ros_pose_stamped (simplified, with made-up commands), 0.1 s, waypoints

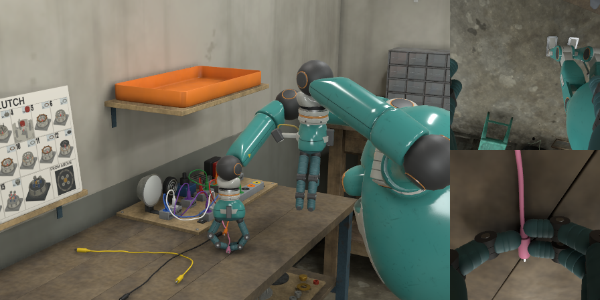R 503 3 3, -4 15 -99, -97 -23 1, 3, tips 0 -12 130, 12 7 130, -12 10 131. L 233 371 325, 0 0 -100, 0 -100 0, 126, tips 0 75 145, 12 -74 147, -12 -74 147. Base. Camera 77 1616 752, 25 -93 -26, -97 -26 0
right_pose: {position: {x: 0.5029, y: 0.0029, z: 0.0035}, orientation: {x: -0.782, y: 0.618, z: 0.063, w: 0.045}}
right_gripper: {position: 0.0031}
right_thumb: {thumb_x: 0.0000, thumb_y: -0.0119, thumb_z: 0.1299}
right_index: {index_x: 0.0115, index_y: 0.0070, index_z: 0.1297}
right_middle: {middle_x: -0.0115, middle_y: 0.0096, middle_z: 0.1310}
left_pose: {position: {x: 0.2326, y: 0.3705, z: 0.3250}, orientation: {x: 1.000, y: 0.000, z: 0.000, w: 0.000}}
left_gripper: {position: 0.1261}
left_thumb: {thumb_x: 0.0000, thumb_y: 0.0751, thumb_z: 0.1454}
left_index: {index_x: 0.0115, index_y: -0.0740, index_z: 0.1466}
left_middle: {middle_x: -0.0115, middle_y: -0.0740, middle_z: 0.1466}
base: {forward: 0.0000, left: 0.0000, turn_left: 0.000}

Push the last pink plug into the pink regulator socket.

right_pose: {position: {x: 0.5029, y: 0.0030, z: 0.0127}, orientation: {x: -0.781, y: 0.619, z: 0.062, w: 0.047}}
right_gripper: {position: 0.0000}
right_thumb: {thumb_x: 0.0000, thumb_y: 0.0080, thumb_z: 0.1139}
right_index: {index_x: 0.0115, index_y: -0.0091, index_z: 0.1196}
right_middle: {middle_x: -0.0115, middle_y: -0.0087, middle_z: 0.1195}
left_pose: {position: {x: 0.2330, y: 0.3699, z: 0.3250}, orientation: {x: 1.000, y: 0.000, z: 0.000, w: 0.000}}
base: {forward: -0.0003, left: -0.0002, turn_left: 0.000}
